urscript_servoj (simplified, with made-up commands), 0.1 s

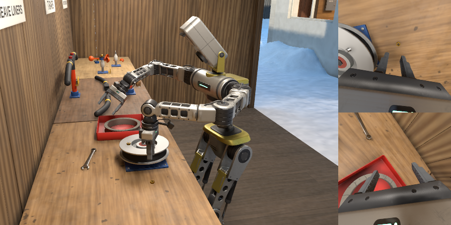R joints 95 73 -97 111 -120 51 -5, 541 -330 170, 71 5 -71, 58 -61 54, 90. L joints 90 40 -88 79 -90 92 1, 525 236 128, 0 1 -100, 62 78 0, 32. Torso joints 421. Base. Camera 1026 1362 753, -44 -84 -33, -89 46 0
right: servoj([1.6528, 1.2785, -1.6921, 1.9410, -2.0895, 0.8965, -0.0788])
right: rq_move(46)
left: servoj([1.5772, 0.7059, -1.5427, 1.3832, -1.5738, 1.6107, 0.0091])
left: rq_move(182)
set_torso([0.421])
set_base([0.000, 0.000, 0.0000])

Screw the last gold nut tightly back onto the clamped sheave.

left: servoj([1.5113, 0.7174, -1.5591, 1.3398, -1.6091, 1.5415, 0.1903])
set_base([0.000, 0.000, -0.0001])
